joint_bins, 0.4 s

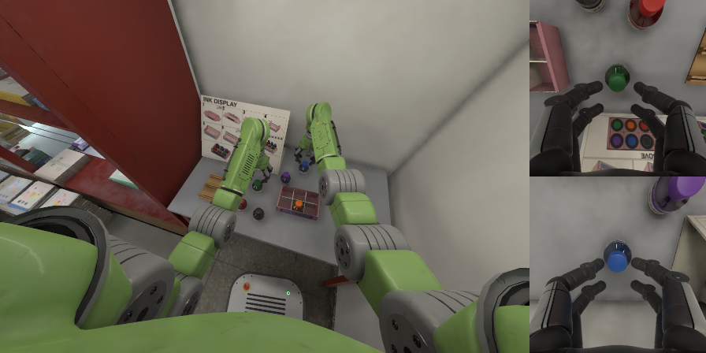R joints -8 47 18 32 139 120 65, 673 -114 69, -1 0 -100, 14 99 -1, 36, tips 18 -25 147, 18 26 147, -18 27 146, -18 -26 146. L joints -12 -2 68 44 124 142 39, 535 98 88, 0 0 -100, 14 99 0, 41, tips 19 29 147, 18 -28 146, -18 -29 147, -18 28 147. Torso joints 688. Base. Camera 106 10 723, 56 7 -83, 13 -99 0

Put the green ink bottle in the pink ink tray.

128 127 126 129 130 125 130 22 128 129 128 128 127 128 128 125 128 128 131 128 128 128 128 128 128 128 128 96 128 128 128 128 128 128 128 128 128 128 128 128 128 128 128 128
